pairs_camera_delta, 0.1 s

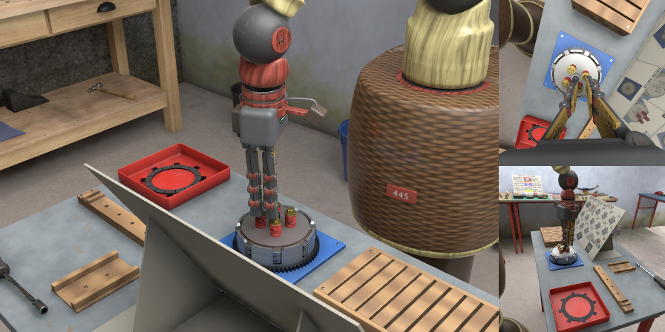R 28 59 953, 4 87 49, -31 47 -82, 16. Camera 620, -3 -87 -49

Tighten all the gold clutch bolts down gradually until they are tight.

position x=-9 y=-4 z=+8 rotation rx=-0.8 ry=-20.9 rz=-11.7
